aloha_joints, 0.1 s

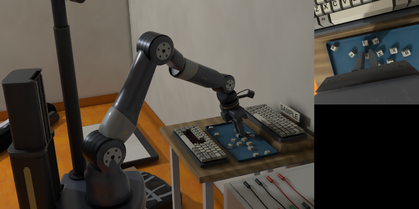R joints -35 41 77 -5 42 13, 538 316 25, 31 14 -94, 42 -91 0, 15. Torso joints 373. Camera 300 -1347 816, -4 93 -37, 100 2 -6
[-0.608, 0.717, 1.352, -0.094, 0.735, 0.235, 0.14, 0.373]

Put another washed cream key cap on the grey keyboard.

[-0.608, 0.694, 1.349, -0.092, 0.760, 0.232, 0.11, 0.373]
